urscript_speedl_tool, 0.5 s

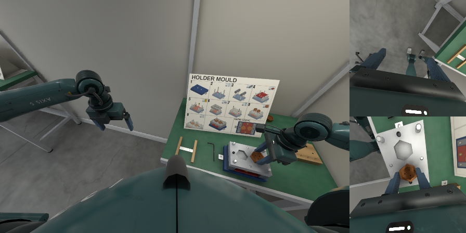R 343 457 197, -13 99 4, 28 0 96, 42. L -243 393 295, 0 100 0, 100 0 -1, 110. Base. Camera 554, 0 74 67, 100 0 0

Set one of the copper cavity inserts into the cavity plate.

speedl(in_tool([-0.008, -0.003, 0.009, -0.01, 0.13, 0.00]), a=5) # right
rq_move(181) # right
speedl(in_tool([0.000, 0.000, 0.000, 0.00, 0.00, 0.00]), a=5) # left
rq_move(0) # left
set_base([0.000, 0.000, 0.000])
